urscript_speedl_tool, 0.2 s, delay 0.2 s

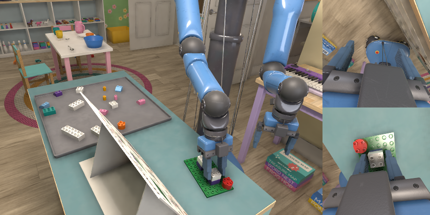R 188 549 509, 9 97 -24, -93 0 -36, 40. L 403 529 616, 0 100 0, -96 0 29, 94. Base. Camera 1394, 2 53 85, 100 -4 0

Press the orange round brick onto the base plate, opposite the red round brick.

speedl(in_tool([0.017, 0.002, -0.108, 0.00, 0.00, 0.00]), a=5) # right
rq_move(132) # right
speedl(in_tool([0.000, 0.000, 0.000, 0.00, 0.00, 0.00]), a=5) # left
rq_move(0) # left
set_base([0.000, 0.000, 0.00])
